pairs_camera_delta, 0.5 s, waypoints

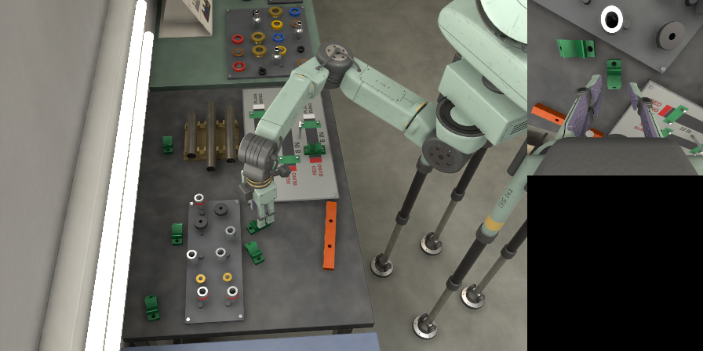R -9 94 1319, 1 60 80, -51 -69 52, 43. Base. Camera 1165, -1 -60 -80

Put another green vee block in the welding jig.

position x=-5 y=+6 z=-2 rotation rx=-0.1 ry=-0.7 rz=-0.4 | base forward=+0 left=+0 turn_left=+0.0
